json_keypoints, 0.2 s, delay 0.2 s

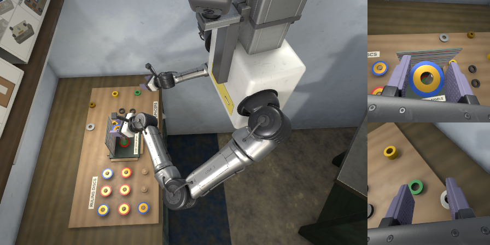R 331 -441 942, 63 -57 -53, -67 -74 0, 50. L 517 -101 1096, 74 -41 -53, -48 -88 0, 52. Base. Camera 391 515 2068, -15 -49 -86, -95 30 -1
{"right": {"points": [255.5, -372.9, 1005.2, 354.6, -415.4, 941.9, 307.3, -467.4, 941.8]}, "left": {"points": [427.6, -52.0, 1159.2, 499.8, -132.3, 1095.7, 534.1, -69.4, 1095.7]}, "base": [0.0, 0.0, 0.000]}

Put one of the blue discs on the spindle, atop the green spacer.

{"right": {"points": [243.2, -397.9, 993.2, 340.7, -443.9, 929.9, 291.7, -494.1, 929.8]}, "left": {"points": [432.2, -77.2, 1156.5, 505.2, -155.7, 1093.1, 537.5, -97.3, 1093.1]}, "base": [0.0, 0.1, 0.000]}
